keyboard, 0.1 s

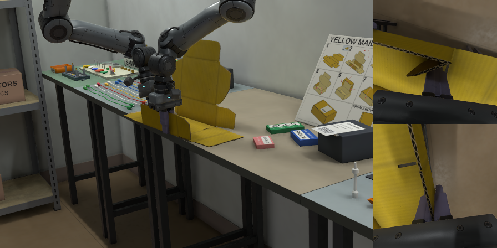R -93 491 1711, 1 100 1, -83 1 -56, 7. L -140 485 1854, 12 96 -26, -53 28 80, 0. Base. Camera 1327, -2 27 96, 100 7 0

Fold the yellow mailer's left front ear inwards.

R> x2 L> a8 w14 i1 q1 l2
